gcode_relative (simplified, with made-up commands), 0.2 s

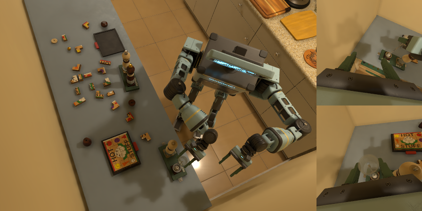R 690 -77 222, 67 -40 -63, -51 -86 0, 51. L 651 148 264, 66 -39 -64, -52 -86 -1, 73. Base. Camera 1065 -221 1514, -44 -6 -90, -34 93 10

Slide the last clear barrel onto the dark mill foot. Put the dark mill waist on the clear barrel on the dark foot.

T1 G91 G1 X0.5 Y0.1 Z-6.6 A0.0 B0.0 C0.0 S45.7
